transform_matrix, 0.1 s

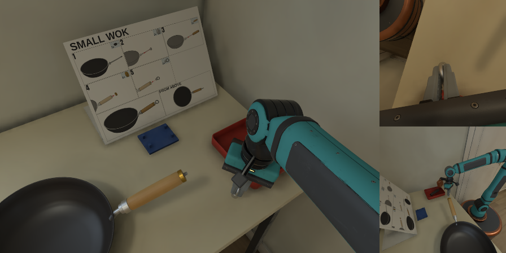R 508 -47 68, 0 16 -99, 69 71 12, 5. Camera 247 205 657, 61 -28 -74, -39 -92 3
matrix: -0.722 0.692 0.003 0.508 0.683 0.712 0.163 -0.047 0.111 0.120 -0.987 0.068; gripper: 0.005

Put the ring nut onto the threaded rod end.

matrix: -0.722 0.692 0.005 0.521 0.618 0.641 0.455 -0.029 0.311 0.332 -0.891 0.094; gripper: 0.000
